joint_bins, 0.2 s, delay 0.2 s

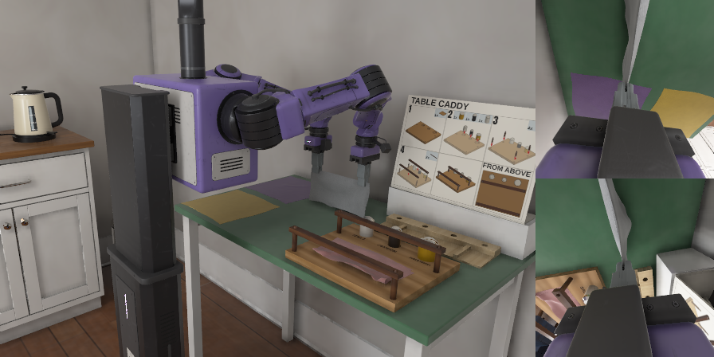R joints 106 17 52 70 -40 -78 -28, 597 -120 125, 0 0 -100, 100 3 0, 2. L joints 100 16 63 69 -46 -85 -16, 589 81 124, 0 0 -100, -100 -3 0, 2. Torso joints 778. Base. Camera -544 -1011 567, 61 74 -29, 77 -64 1

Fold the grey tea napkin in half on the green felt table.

132 133 123 149 118 140 136 10 128 136 127 149 116 136 141 8 129 128 128 128
